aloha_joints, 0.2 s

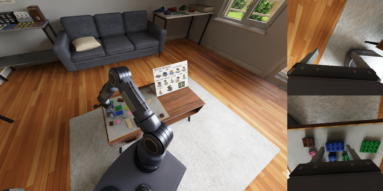R joints 1 61 -3 85 -29 37 -45, 534 -189 468, 0 0 -100, 91 -41 0, 70. L joints 27 29 -5 97 -21 46 -17, 421 438 597, 0 0 -100, 0 -100 0, 110. Torso joints 227. Base. Head -49 50. Camera 24 -57 1244, 42 -48 -77, -75 -66 0
[0.468, 0.503, -0.079, 1.689, -0.366, 0.803, -0.298, 1.00, 0.009, 1.061, -0.055, 1.475, -0.501, 0.654, -0.777, 0.64, 0.227, 0.000, 0.000, 0.000, -0.847, 0.878]

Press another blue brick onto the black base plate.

[0.468, 0.503, -0.079, 1.689, -0.366, 0.803, -0.298, 1.00, 0.012, 1.069, -0.055, 1.471, -0.504, 0.650, -0.782, 0.64, 0.227, 0.000, 0.000, 0.000, -0.847, 0.878]
